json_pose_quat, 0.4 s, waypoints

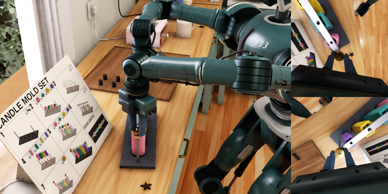R 458 -116 138, 0 1 -100, 69 73 1, 28. L 534 142 139, -1 0 -100, -50 87 0, 29. Base. Camera 733 1017 786, -21 -83 -51, -97 24 0
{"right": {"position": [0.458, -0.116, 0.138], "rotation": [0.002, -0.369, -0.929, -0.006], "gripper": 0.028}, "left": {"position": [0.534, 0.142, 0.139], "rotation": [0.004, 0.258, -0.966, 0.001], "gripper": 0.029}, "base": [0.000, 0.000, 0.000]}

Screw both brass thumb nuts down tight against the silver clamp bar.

{"right": {"rotation": [0.006, -0.536, -0.844, -0.004], "gripper": 0.018}, "left": {"position": [0.537, 0.143, 0.140], "rotation": [-0.001, 0.069, -0.998, 0.001], "gripper": 0.020}}
